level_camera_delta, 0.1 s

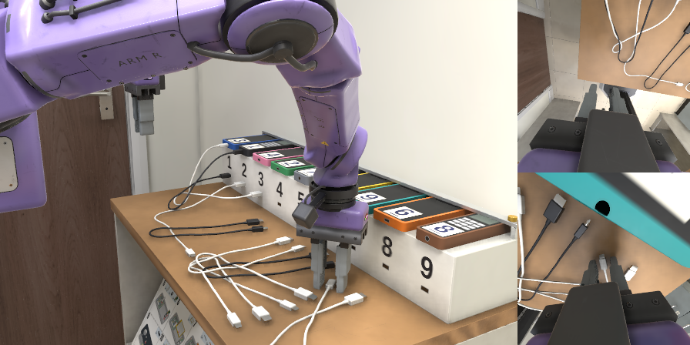R 107 373 720, 0 100 0, 93 0 -38, 24. L -241 214 1097, 0 100 0, 47 0 -88, 26. Base. Camera 387, 0 27 96, 100 0 0

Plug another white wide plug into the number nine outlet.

R500488500500500500500 L500500500 B500500500
